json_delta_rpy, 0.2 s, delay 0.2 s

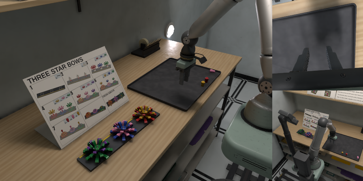R 424 -71 898, 0 0 -100, 11 99 0, 36. Camera 50 863 1455, 49 -68 -53, -81 -59 0

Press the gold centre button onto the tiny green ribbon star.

{"arm": {"position": {"x": -13.5, "y": -43.2, "z": -2.1}, "rotation": {"roll": 0.2, "pitch": -0.1, "yaw": 0.5}}}
